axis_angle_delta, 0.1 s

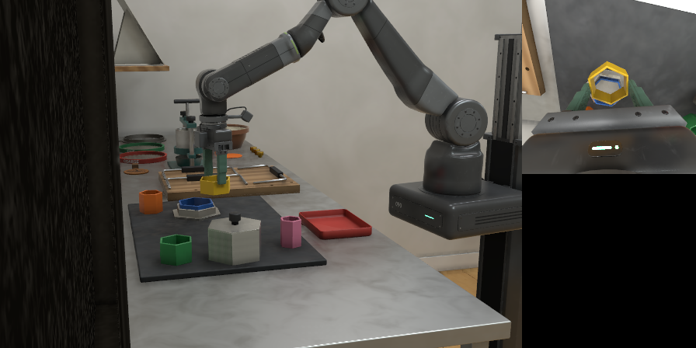R 647 -173 105, -1 0 -100, -9 100 0, 69. Camera 1124 1252 429, -38 -90 -21, -92 39 0

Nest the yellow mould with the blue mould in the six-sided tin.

position: 3.7 -0.5 -0.4; rotation: 0.02 -0.04 1.00 8.3; gripper: 6.4
